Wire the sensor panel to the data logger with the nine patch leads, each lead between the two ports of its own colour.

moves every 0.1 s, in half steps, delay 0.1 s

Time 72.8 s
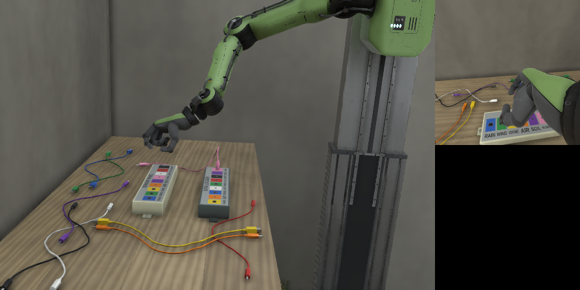C517 R458598557473582450409494540014t517527606i517568608m507543574r490540566e518512619

hold
hold
B503500494
B508500484
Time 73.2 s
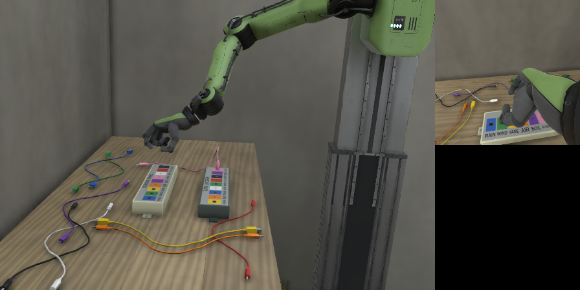C517 R458598557473582450409494540014t517527606i517568608m507543574r490540566e518512619

R500500498 B514500472
R498500498 B520499462
R498500500 B525499452
B529499444
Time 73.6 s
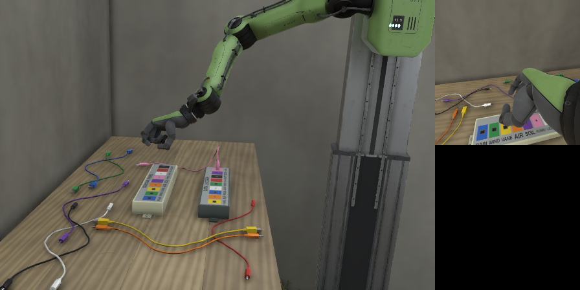C517 R454598565469582452412494547014t517527606i517568608m507543574r490540566e519512623

R500500500 B532498437
R500500502 B535498430
B538497427
B540497423
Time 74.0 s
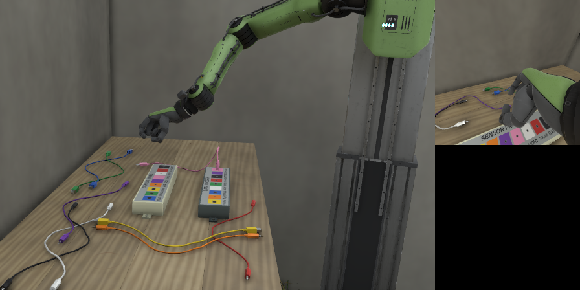C517 R447598587461582459422494563014t517527606i517568608m507543574r490540566e521511631

B540497422
B540497424
B539497425
B537497429
